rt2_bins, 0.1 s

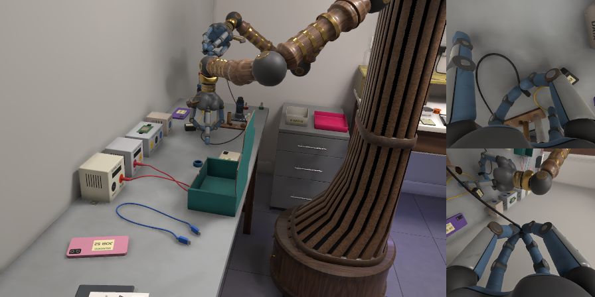R 693 -58 1128, 26 89 -38, 63 15 77, 10, tips 0 -14 179, 15 2 179, 0 16 180, -16 -1 179. L 644 158 825, 0 0 -100, 97 22 0, 4, tips 0 12 162, 129 0 171, 0 -11 162, -119 0 175. Base. Camera 345 1708 1465, 13 -90 -42, -98 -17 5

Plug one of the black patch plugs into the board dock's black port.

0 127 137 128 128 128 128 254 128 128 128 128 128 128 128 128 128 128 128 128 131 141 128 128 128 123 255 128 128 128 128 128 128 128 128 128 128 128 128 128 128 128
